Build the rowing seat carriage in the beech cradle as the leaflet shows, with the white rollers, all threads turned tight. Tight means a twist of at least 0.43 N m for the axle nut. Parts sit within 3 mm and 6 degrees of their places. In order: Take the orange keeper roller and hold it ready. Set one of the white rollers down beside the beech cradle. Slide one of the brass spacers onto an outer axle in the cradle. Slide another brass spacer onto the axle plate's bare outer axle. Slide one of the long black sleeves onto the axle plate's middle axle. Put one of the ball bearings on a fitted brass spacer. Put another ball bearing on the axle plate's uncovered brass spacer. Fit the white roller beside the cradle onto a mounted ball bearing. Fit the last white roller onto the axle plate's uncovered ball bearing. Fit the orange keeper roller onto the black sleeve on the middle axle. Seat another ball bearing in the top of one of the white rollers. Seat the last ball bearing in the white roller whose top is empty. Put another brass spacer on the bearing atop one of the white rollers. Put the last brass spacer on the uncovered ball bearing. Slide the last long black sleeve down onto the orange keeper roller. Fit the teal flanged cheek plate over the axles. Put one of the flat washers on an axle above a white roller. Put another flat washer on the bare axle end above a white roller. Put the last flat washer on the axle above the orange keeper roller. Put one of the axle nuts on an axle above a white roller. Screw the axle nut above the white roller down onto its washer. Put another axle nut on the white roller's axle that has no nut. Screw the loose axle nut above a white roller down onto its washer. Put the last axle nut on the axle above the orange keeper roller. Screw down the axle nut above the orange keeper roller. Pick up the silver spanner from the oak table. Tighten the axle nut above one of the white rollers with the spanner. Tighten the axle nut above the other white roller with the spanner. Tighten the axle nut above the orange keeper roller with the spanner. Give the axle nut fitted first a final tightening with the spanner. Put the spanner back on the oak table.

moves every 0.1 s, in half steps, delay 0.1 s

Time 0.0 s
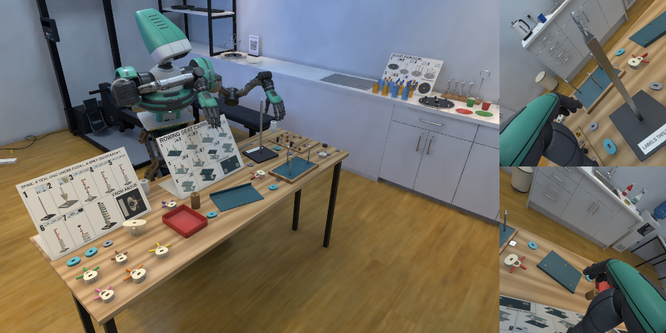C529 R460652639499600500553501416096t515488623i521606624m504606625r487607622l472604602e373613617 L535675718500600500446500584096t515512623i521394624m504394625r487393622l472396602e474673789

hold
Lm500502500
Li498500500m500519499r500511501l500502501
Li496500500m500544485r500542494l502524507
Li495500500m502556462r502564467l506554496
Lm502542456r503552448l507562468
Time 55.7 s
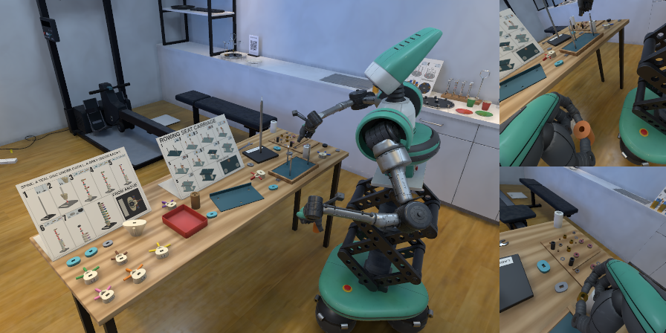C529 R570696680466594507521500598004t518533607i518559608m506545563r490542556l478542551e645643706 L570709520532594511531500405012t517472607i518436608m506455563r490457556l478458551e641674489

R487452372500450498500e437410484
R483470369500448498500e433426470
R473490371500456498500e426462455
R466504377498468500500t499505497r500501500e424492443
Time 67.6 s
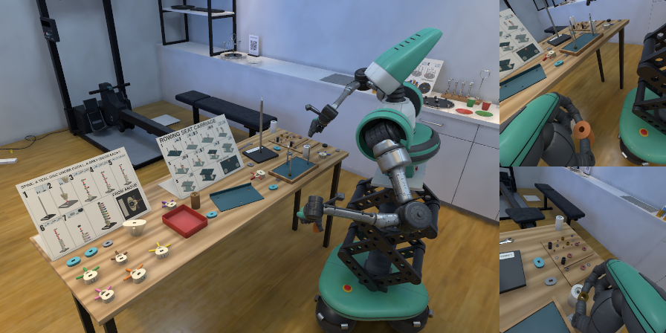C529 R585690675466594504509499600004t518533606i518559608m506545563r490542556l478541551e649622709 L570709520532594511531500405012t517472607i518436608m506455563r490457556l478458551e641675489

R514522455498492500500
R507510480
hold
R500500500
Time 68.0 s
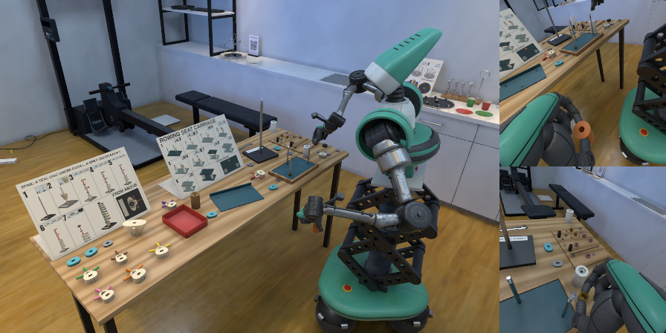C529 R587694667466594502504500600004t518533606i518559608m506545563r490542556l478541551e645623708 L570709520532594511531500405012t517472607i518436608m506455563r490457556l478458551e641675489

hold
R492500500
R476502503
R472506501t499505497r499501500l500501500
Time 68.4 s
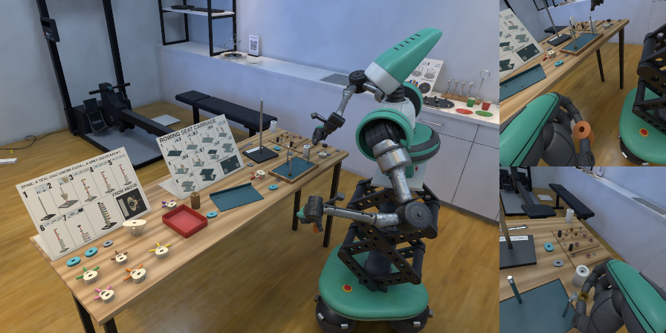C529 R585694667466594502504500600004t518533606i518559608m506545563r490542556l478541551e644623707 L570709520532594511531500405012t517472607i518436608m506455563r490457556l478458551e641675489

R480512501
R492514500
R498514502
R502510500
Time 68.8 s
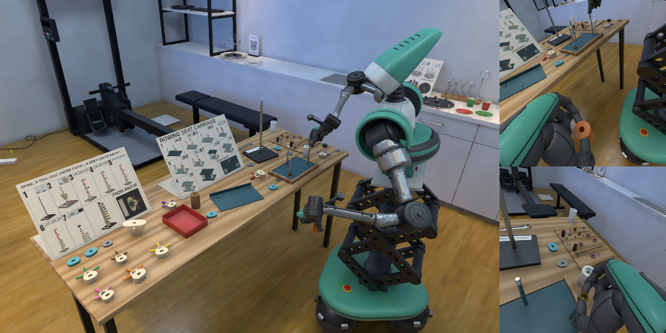C529 R583697667466594502504500600004t518533606i518559608m506545563r490543556l478542551e642625706 L570709520532594511531500405012t517472607i518436608m506455563r490457556l478458551e641675489

hold
hold
hold
R500528500
R500556500
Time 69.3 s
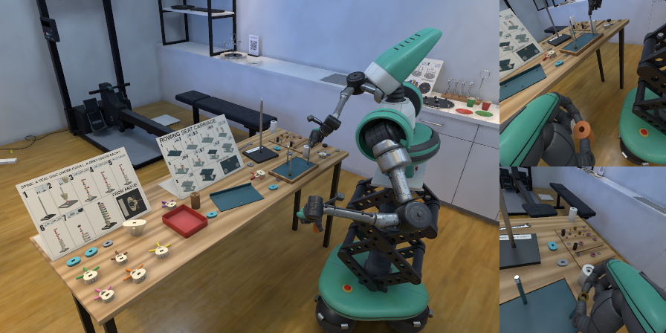C529 R583698667466594502504500600004t518533606i518559608m506545563r490543556l478542551e642626706 L570709520532594511531500405012t517472607i518436608m506455563r490457556l478458551e641675489

R500576500
R500580500
R500582500
R502578502
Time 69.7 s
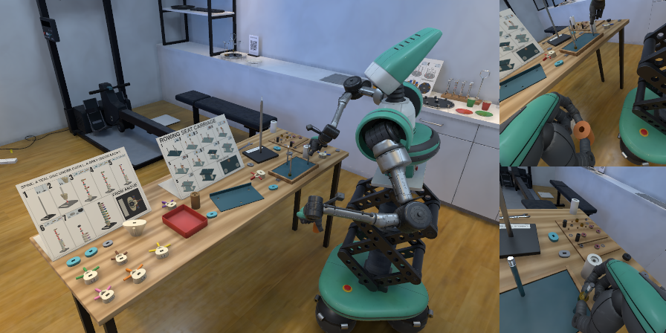C529 R583714667466594502504500600004t518533606i518559608m506545563r490543556l478542551e638634704 L570709520532594511531500405012t517472607i518436608m506455563r490457556l478458551e641675489

R502560502
R500542500t499503498i501494497
R500520500t500501499i501498499
Rt500499500i500501500
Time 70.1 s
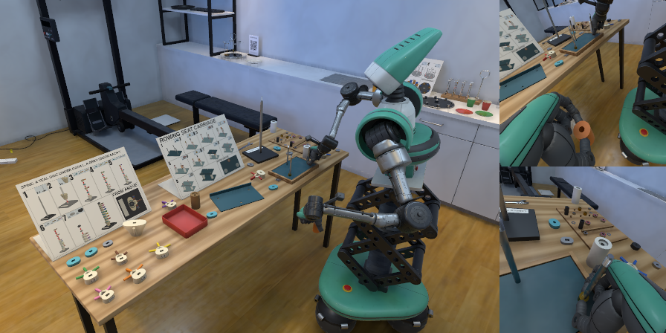C529 R583725667466594502504500600004t517533606i518559608m506545563r490543556l478542551e636639702 L570709520532594511531500405012t517472607i518436608m506455563r490457556l478458551e641675489

Rt500498500
Rt500497501i499502500
Rt500497501i499503500
R500500500t500495500i499507500m500500502r500499501l500499501
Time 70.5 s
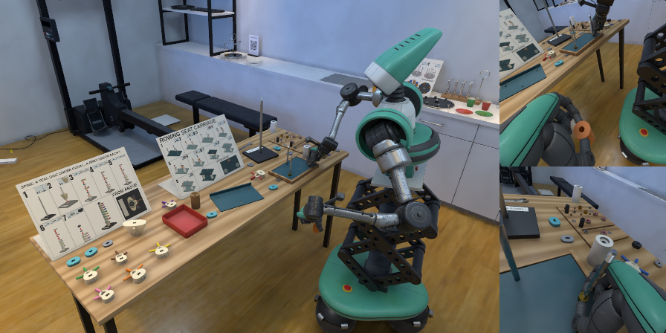C529 R583725667466594502504500600007t517531606i518560608m506545563r490543556l478542551e636639702 L570709520532594511531500405012t517472607i518436608m506455563r490457556l478458551e641675489

Rm500499506r500498504
Rr500499503l501498505
Rm500500506r500499507l501499503
Rm500500506l501499506
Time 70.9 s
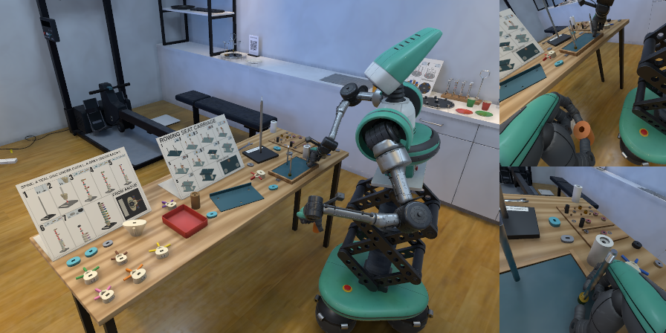C529 R583725667466594501504500600014t517526606i517567608m506544568r490541559l478541553e636639702 L570709520532594511531500405012t517472607i518436608m506455563r490457556l478458551e641675489

Ri500500499r500499505
Rr500500502l500499504
Rr500500502 Lt501494498i502510495
hold
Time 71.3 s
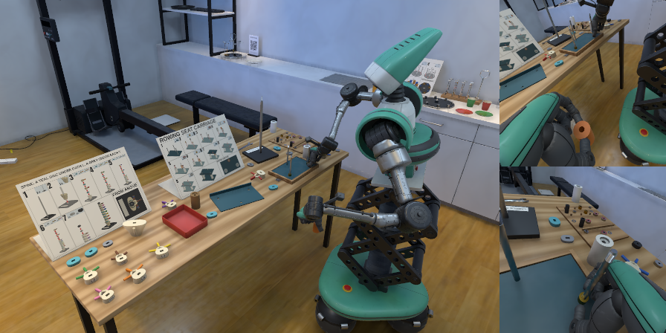C529 R583725667466594501504500600014t518526606i517567608m506544574r490540565l479539558e636639702 L570709520532594511531500405012t517472607i518436608m506455563r490457556l478458551e641675489

hold
R508480500
R520460501
R540448513500506500500
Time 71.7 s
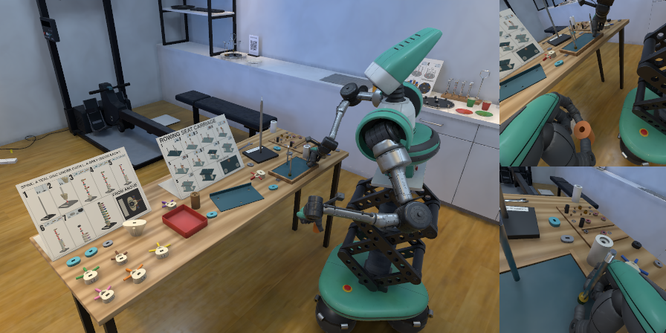C529 R583724667466594501504500600014t518526606i517567607m506544574r490540566l478539560e637638702 L570709520532594511531500405012t517472607i518436608m506455563r490457556l478458551e641675489

R557446528500510498500e551464530
R556442558500504498500e586452541
R541440587502490500500e624446546
R514442608500472500500e659458538
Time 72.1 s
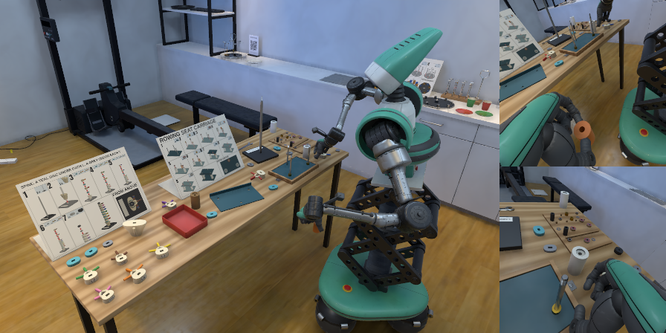C529 R594711675466594502507500600014t518526606i517567607m506544574r490540566l478539560e655628711 L569709520532594511531500405012t517472607i518436608m506455563r490457556l478458551e641674489

R488446615500454500500e677484520
R462466617500442500500e652508501
R442488616502434500500e602512492
R426514607502430500500e538510495
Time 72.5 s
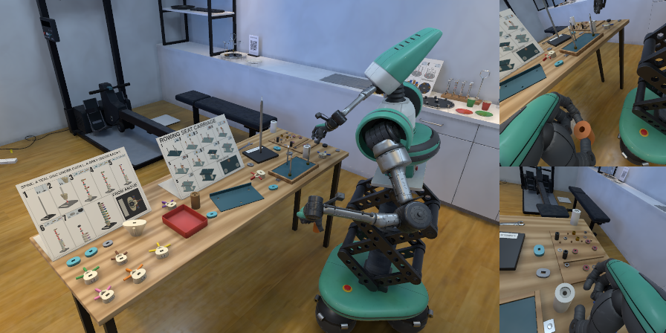C529 R591703695467594492480501598014t517526606i517567607m506544574r490540566l478539560e681627714 L570709520532594511531500405012t517472607i518436608m506455563r490457556l478458551e641675489

R417534595502430502500e490504502
R417544585500434502500e452500506
R421544577500440502500e424496505
R438540558500456504500e426498501
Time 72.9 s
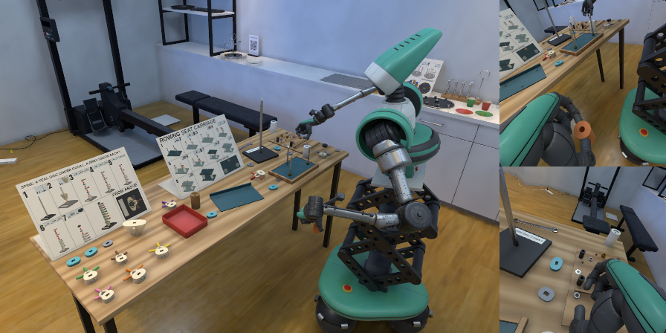C529 R576710714476594478436502577014t517526606i517567607m506544574r490540566l478539560e681628714 L570709520532594511531500405012t518472607i518436608m506455563r490457556l478458551e641675489

R461540537502472504500e444510498
R483530517e470516499
R492514504e488514500
R496502500500500500500
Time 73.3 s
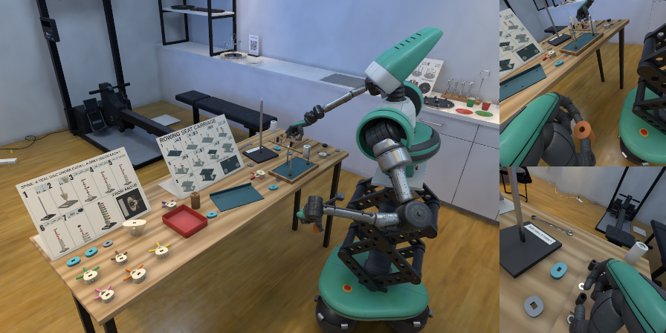C529 R568717722480594473420500560014t517526606i517567607m506544574r490540566l478539560e669628714 L570709520532594511531500405012t518472607i518436608m506455563r490457556l478458551e641674489

R498498500
hold
R500502500
R494512506
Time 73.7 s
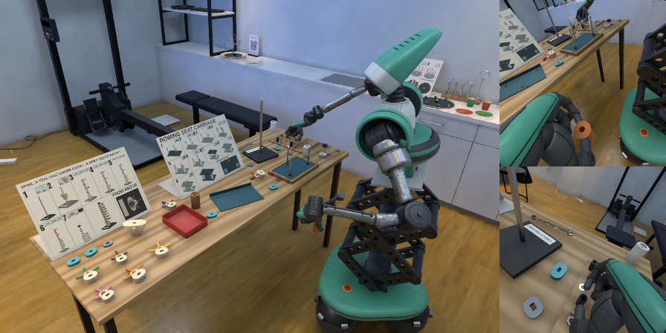C529 R567717723480594473420500560014t517526606i517567607m506544574r490540566l478539560e669629714 L570709520532594511531500405012t518472607i518436608m506455563r490457556l478458551e641675489

R490524512500500502500e486522499
R490530510
R496528506
R498522502
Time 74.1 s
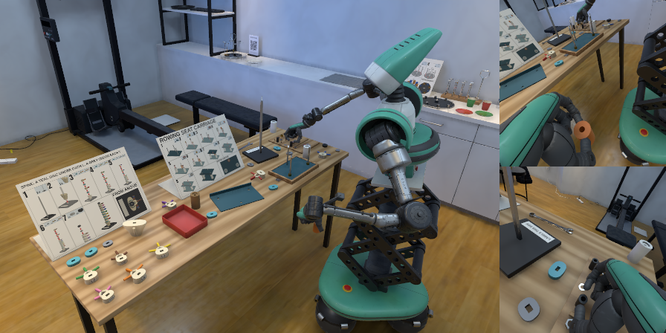C529 R566722724480594473420500560014t517526606i517567607m506544574r490540566l478539560e666632713 L570709520532594511531500405012t518472607i518436608m506455563r490457556l478458551e641675489

R500522500
R500516500
R500506502
hold
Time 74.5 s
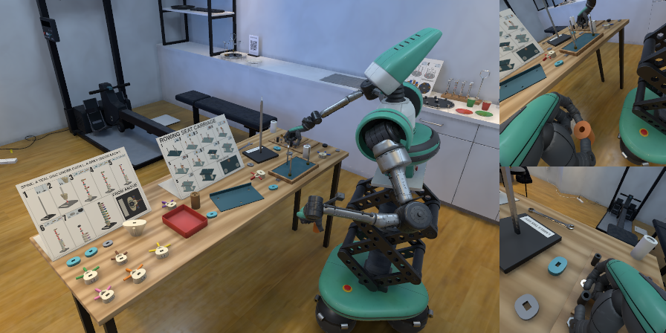C529 R566726724479594473420500560014t517526606i517567607m506544574r490540566l478539560e665634713 L570709520532594511531500405012t518472607i518436608m506455563r490457556l478458551e641675489

Rt500502500i500498500
Rt500505500i501495500
hold
Ri501495500
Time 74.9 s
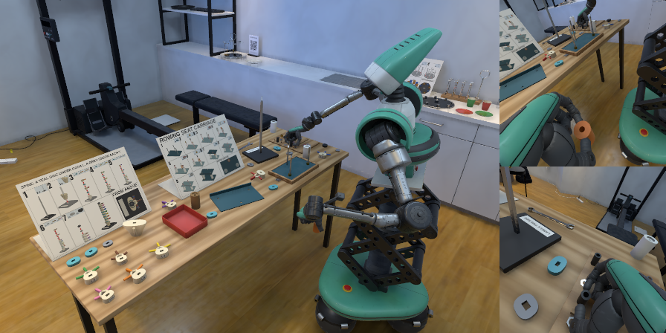C529 R566726725479594473420500560010t518529607i518564608m506544574r490540566l478539560e665634713 L570709520532594511531500405012t518472607i518436608m506455563r490457556l478458551e641675489

Rt500502500i500495500
Ri500495500
Rt500502500i500495500
Rt500499499i500499499
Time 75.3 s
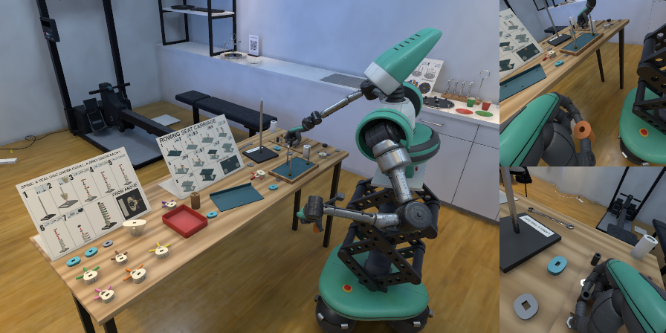C529 R566726725479594473420500560005t517531607i518559608m507544574r490540566l478539560e665634713 L570709520532594511531500405012t518472607i518436608m506455563r490457556l478458551e641675489

Rt500502498i500498498m500500499r500500498l501500499
Rt501505497i501496497m500500497r500500497l501500497
hold
Rt500506498i501494498m500500497r500500497
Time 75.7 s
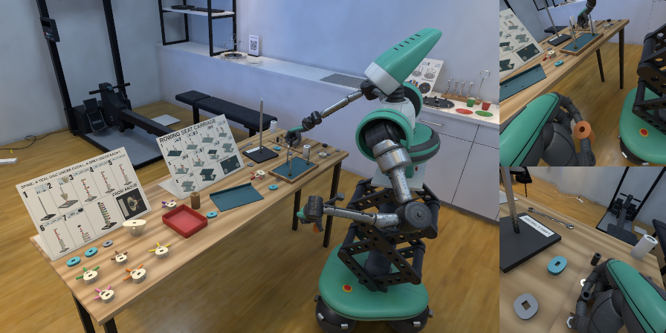C529 R566726725479594473420500560004t518532606i518559607m507544572r490540564l479539558e665634713 L570709520532594511531500405012t518472607i518436608m506455563r490457556l478458551e641675489

Rm500500497r500500497l501501497
Ri501493497m500500497
Rm500500497r500500497
Rm500500497r500501497l500500498
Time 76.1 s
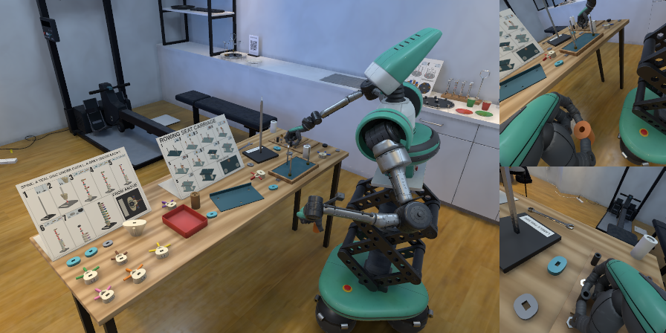C529 R566726725479594473420500560004t518533606i518559608m507544568r490540561l479540555e665634713 L570709520532594511531500405012t518472607i518436608m506455563r490457556l478458551e641675489

hold
Rm500500497r500501497l500500498
hold
hold
R500482496m500501498r500501499l500501499
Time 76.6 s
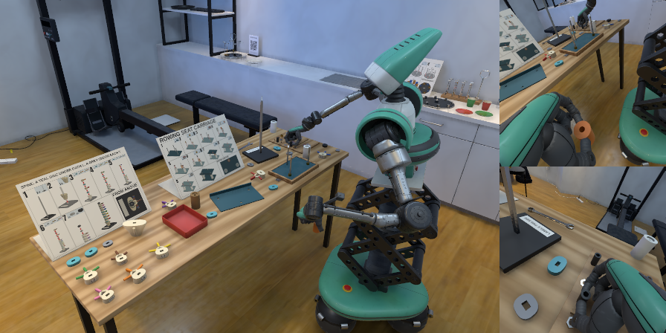C529 R566726725479594473420500560004t518533606i518559608m507544564r490541557l479540552e665634713 L570709520532594511531500405012t518472607i518436608m506455563r490457556l478458551e641675489

R498462488500498500500
R493450472500492500500
R490450450500486500500r500501499l500501499
R487450424500480500500
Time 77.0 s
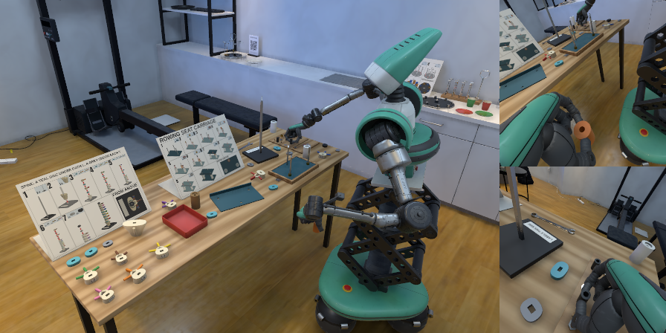C529 R565720722480594472419500558004t518533606i518559608m507545563r490542557l478541551e667632713 L570709520532594511531500405012t518472607i518436608m506455563r490457556l478458551e641675489

R483448405500474500500
R480444395500470500500 Lt500493497
R478444391498470498500e486474499
R480444389498470498500e476472497
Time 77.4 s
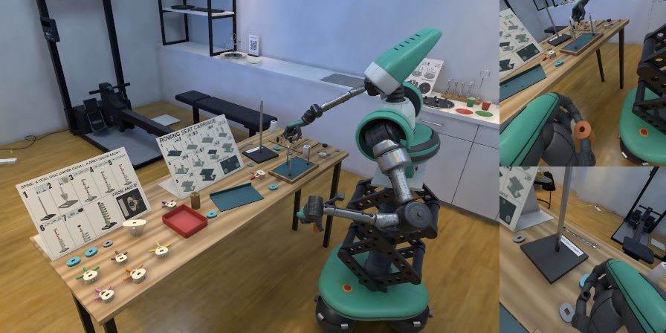C529 R561708701485594469409499541004t518533606i518559608m507545563r490543556l478542550e667627714 L570709520532594511531500405012t517472607i518436608m506455563r490457556l478458551e641675489

R480444391500470500500
R480446395500472500500
R480450403498474500500
R485458420498478500500
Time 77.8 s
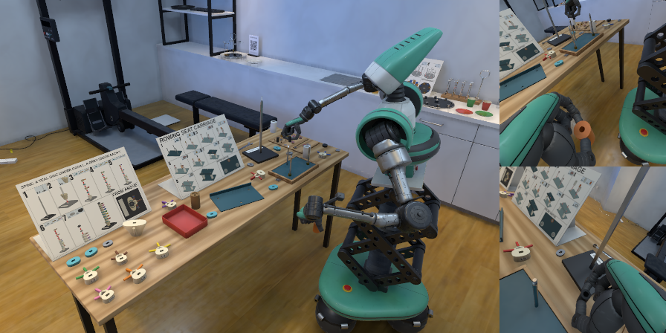C529 R558696679492594467403500522004t518533606i518559608m507545563r490543556l478542550e661623713 L570709520532594511531500405012t517472607i518436608m506455563r490457556l478458551e641674489

R490470442500484500500
R495482470500492500500
hold
hold
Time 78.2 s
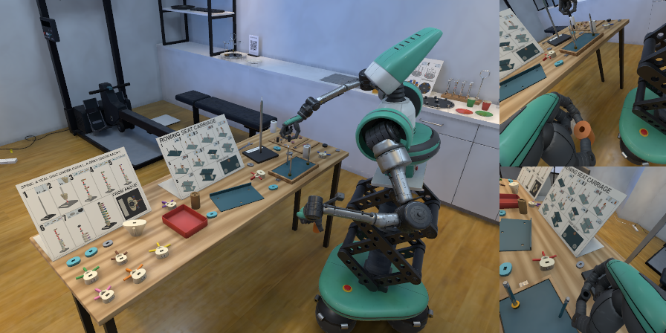C529 R556691669496594466401500513004t518533606i518559608m507545563r490543556l478542550e658621712 L570709520532594511531500405012t517472607i518436608m506455563r490457556l478458550e641674489

R500500500
R500500498
R497504484
R493506470e480494495
R493512472
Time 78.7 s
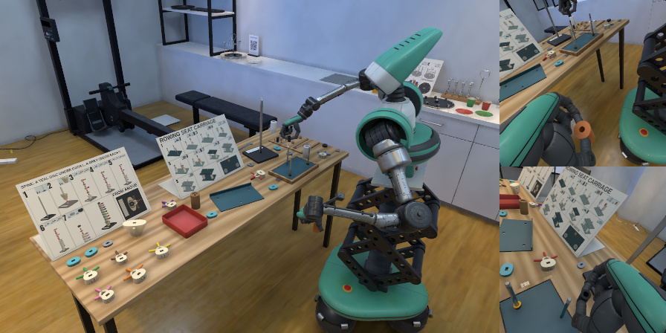C529 R556692668496594466401500513004t518533606i518559608m507545563r490543556l478542550e658621712 L570709520532594511531500405012t517472607i518436608m506455563r490457556l478458551e641675489

R495514482
R500516494
R500514498
hold
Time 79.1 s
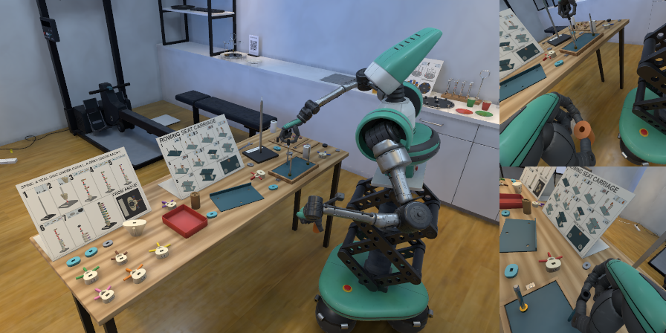C529 R555695664496594466401500513004t518533606i518559608m507545563r490543556l478542550e654622711 L570709520532594511531500405012t517472607i518436608m506455563r490457556l478458551e641675489

R500502500
hold
hold
R500526500
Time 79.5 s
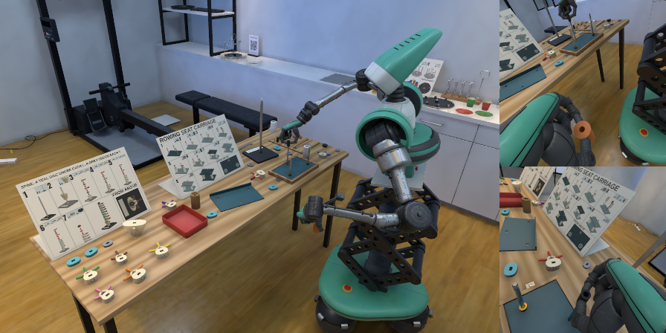C529 R555696664496594466401500513004t518533606i518559608m507545563r490543556l478542550e654622711 L570709520532594511531500405012t517472607i518436608m506455563r490457556l478458550e641675489

R500556500
R500580500
R500584500
R500584500
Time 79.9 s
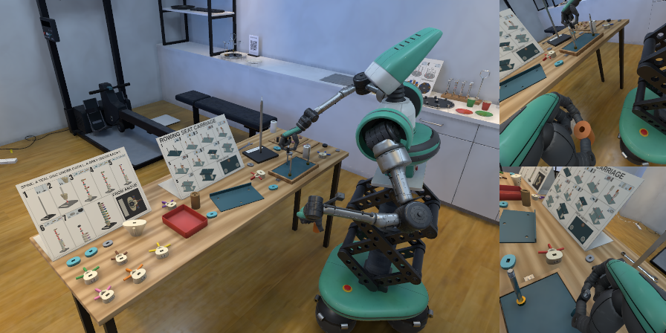C529 R555710664496594466401500513004t518533606i518559608m507545563r490543556l478542550e651628710 L570709520532594511531500405012t517472607i518436608m506455563r490457556l478458551e641675489

R500578500500500500500
R500562500
R500542500t499504498i501494497
R500520500t500501499i501498499
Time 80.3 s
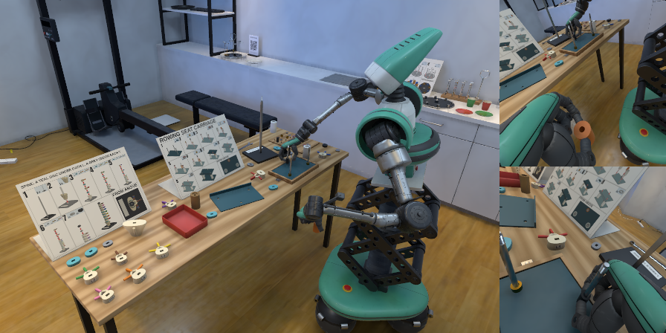C529 R555723664496594466401500513004t518533607i518559608m507545563r490543556l478542550e648636708 L570709520532594511531500405012t517472607i518436608m506455563r490457556l478458551e641675489

R500506500t500499500i500501500
Rt500498500
Rt500497501i499502500
Rt500497500i499503500
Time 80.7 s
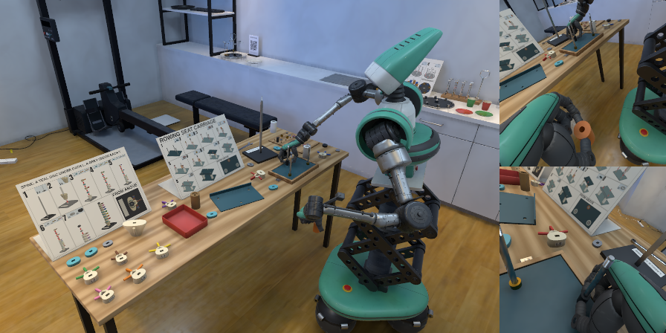C529 R555724664496594466401500513006t518531607i518560608m507545563r490543556l478542550e648636708 L570709520532594511531500405012t517472607i518436608m506455563r490457556l478458551e641675489

Rt500495500i499507500m500499502r500499501l500499501
Rm500499506r500497503l500499503
Rm500498507r500498506l501498506
Rm500499507r500499504
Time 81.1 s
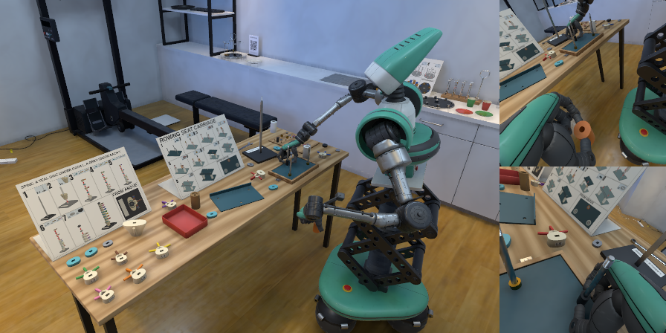C529 R555724664496594466401500513014t518526607i517567608m507543568r490540559l478540553e648636708 L570709520532594511531500405012t517472607i518436608m506455563r490457556l478458551e641675489

Rt499500500m500500506r500500503l500499503
Rr500500502l500500502
hold
Rr500500502l501500502
Rr500500502
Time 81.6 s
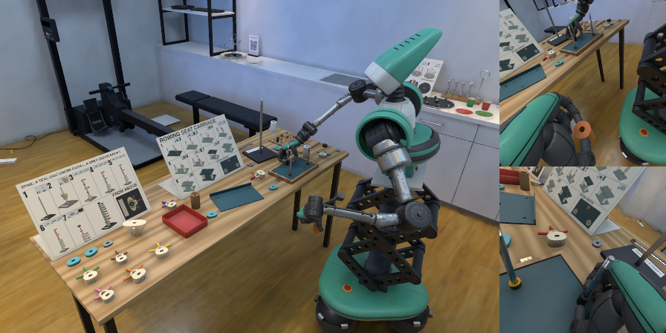C529 R555724664496594466401500513014t517526607i517567608m507543574r490540564l479539558e648636708 L570709520532594511531500405012t517472607i518436608m506455563r490457556l478458550e641675489

Rr500500502l500500502
Rm500500501r500500502
R500496500l500500501
R500482502
R500466508t500498500i500503500e504472504
R503452524500504500500t500497500e512462508
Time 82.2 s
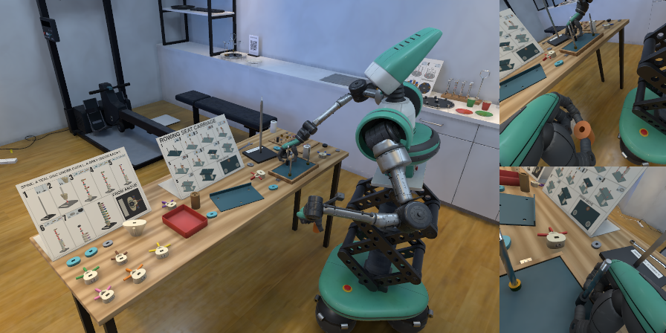C529 R555720665496594466401500513015t517526607i517568608m507543574r490540566l479539560e649634709 L570709520532594511531500405012t517472607i518436608m506455563r490457556l478458551e641675489

R508450542500510500500
R512468556500530498500
R516486561498552498500
R516498565498566500500
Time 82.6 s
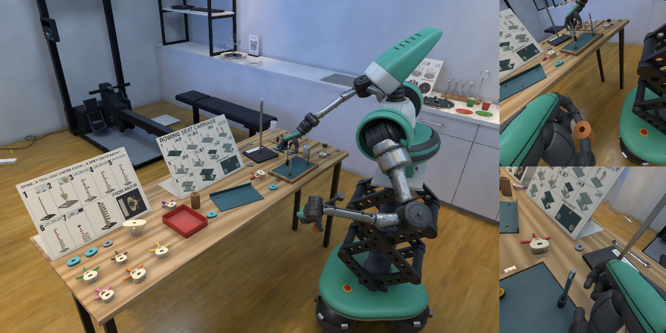C529 R556713673491594467404501527019t517523607i517570608m507543574r490540566l479539560e654630711 L570709520532594511531500405012t517472607i518436608m506455563r490457556l478458551e641674489

R514500568500570502500
R514502568500570500500
R514502568500570500500e506512500
R521504571500572500500e502506500
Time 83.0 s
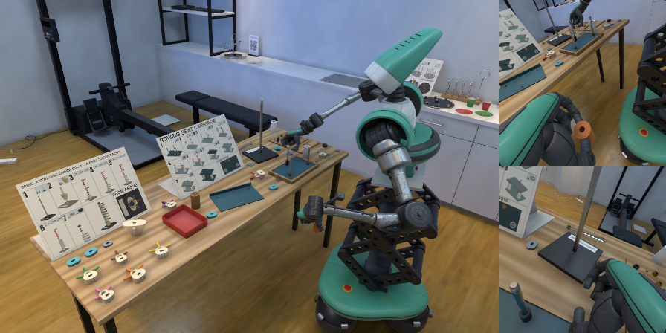C529 R559713688476594474428501569019t517523607i517570608m507543574r490540566l479539560e662636712 L570709520532594511531500405012t517472607i518436608m506455563r490457556l478458551e641674489

R527504577502572500500
R535506587500572498500
R543510591500570498500
R557514584500570498500
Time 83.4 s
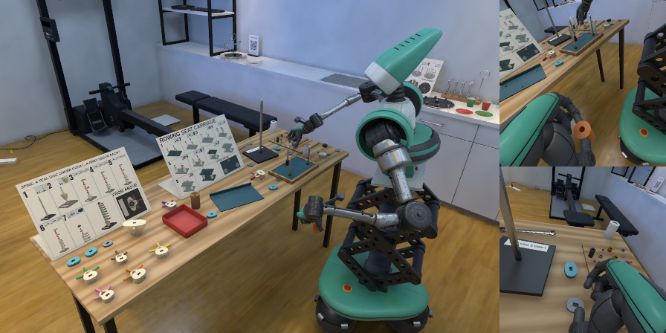C529 R566714707466594491477501597019t517523607i517570608m507543574r490540566l479539560e663638712 L570709520532594511531500405012t517472607i518436608m506455563r490457556l478458551e641675489

R567516574500570500500
R572520561500570500500
R570522552500564498500
R553530536500548498500
